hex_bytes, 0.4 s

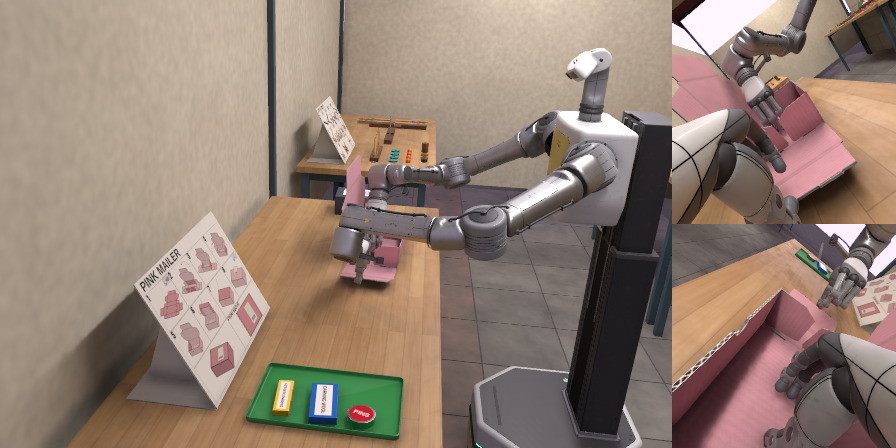R 159 765 1815, 0 100 1, -23 1 -97, 42, tips 14 21 134, 25 78 135, 6 79 135, -11 81 132. L 97 744 1562, 7 94 34, -21 35 -91, 16, tips 16 -26 123, 18 -70 124, 7 -47 80, -11 -44 72. Base. Camera 784, 1 36 93, 100 -3 0

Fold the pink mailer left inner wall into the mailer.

8008008008008008008CF8008008007FD8227FF7FF80C8008008008007FE6707499407F9802FAE8087F47F980A80D801800800800800800800800800800
